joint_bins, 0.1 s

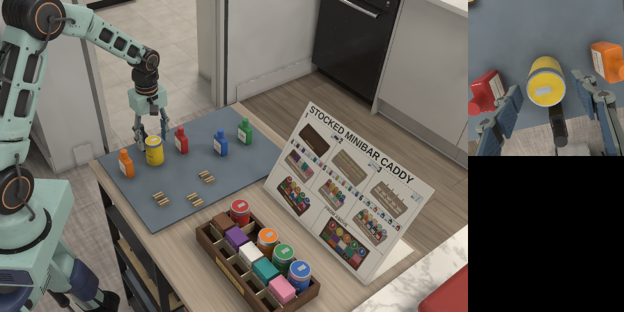R joints -66 30 -8 106 6 45 107, 269 415 983, 0 0 -100, -79 -62 0, 69. Torso joints 418. Base. Camera 541 -671 1909, -1 74 -67, 100 4 2

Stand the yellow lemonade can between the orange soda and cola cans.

128 129 128 128 128 128 128 128 128 128 128 128
